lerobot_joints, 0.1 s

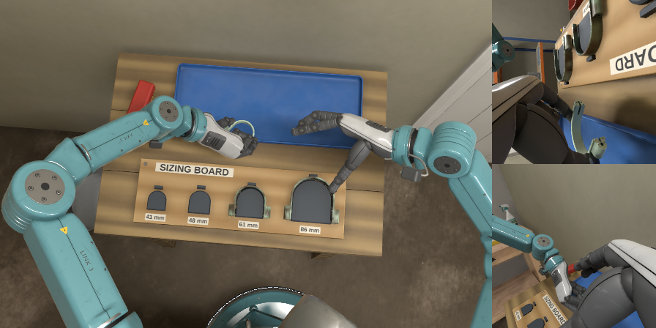R joints 58 30 -36 110 90 -67 40, 449 -6 261, -46 68 -57, 81 58 5, 96, tips 15 -12 123, 21 106 124, 4 106 125. L joints 107 41 -130 88 -11 34 28, 542 133 59, 52 -37 -77, 59 81 1, 31, tips 15 -14 124, 15 -75 125, 6 -45 63. Torso joints 264. Base. Camera 213 87 1221, 22 3 -98, 9 -100 -1
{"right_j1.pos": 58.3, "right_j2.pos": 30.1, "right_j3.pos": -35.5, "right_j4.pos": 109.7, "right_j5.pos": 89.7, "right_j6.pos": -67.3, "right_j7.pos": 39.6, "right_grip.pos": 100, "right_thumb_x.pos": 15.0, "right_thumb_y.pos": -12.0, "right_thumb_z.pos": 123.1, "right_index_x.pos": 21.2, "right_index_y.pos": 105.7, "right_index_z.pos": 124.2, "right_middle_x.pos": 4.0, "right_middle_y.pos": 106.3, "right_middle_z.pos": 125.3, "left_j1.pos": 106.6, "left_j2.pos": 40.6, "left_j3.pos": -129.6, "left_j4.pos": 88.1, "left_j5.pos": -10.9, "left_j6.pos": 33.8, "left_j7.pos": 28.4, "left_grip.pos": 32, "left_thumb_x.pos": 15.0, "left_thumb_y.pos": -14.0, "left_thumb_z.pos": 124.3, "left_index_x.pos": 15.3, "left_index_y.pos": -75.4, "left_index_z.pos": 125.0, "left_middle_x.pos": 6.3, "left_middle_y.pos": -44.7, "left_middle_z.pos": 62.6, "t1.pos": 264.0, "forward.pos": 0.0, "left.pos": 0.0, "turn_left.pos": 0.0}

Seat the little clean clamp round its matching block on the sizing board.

{"right_j1.pos": 58.3, "right_j2.pos": 30.1, "right_j3.pos": -35.6, "right_j4.pos": 109.7, "right_j5.pos": 89.6, "right_j6.pos": -67.3, "right_j7.pos": 39.7, "right_grip.pos": 100, "right_thumb_x.pos": 15.0, "right_thumb_y.pos": -12.0, "right_thumb_z.pos": 123.1, "right_index_x.pos": 21.2, "right_index_y.pos": 105.6, "right_index_z.pos": 124.3, "right_middle_x.pos": 4.0, "right_middle_y.pos": 106.3, "right_middle_z.pos": 125.3, "left_j1.pos": 111.5, "left_j2.pos": 48.7, "left_j3.pos": -135.1, "left_j4.pos": 103.8, "left_j5.pos": -12.4, "left_j6.pos": 20.0, "left_j7.pos": 32.7, "left_grip.pos": 17, "left_thumb_x.pos": 16.2, "left_thumb_y.pos": -36.2, "left_thumb_z.pos": 120.4, "left_index_x.pos": 17.6, "left_index_y.pos": -54.5, "left_index_z.pos": 120.1, "left_middle_x.pos": 6.3, "left_middle_y.pos": -44.8, "left_middle_z.pos": 62.6, "t1.pos": 264.0, "forward.pos": 0.1, "left.pos": -0.3, "turn_left.pos": 0.0}
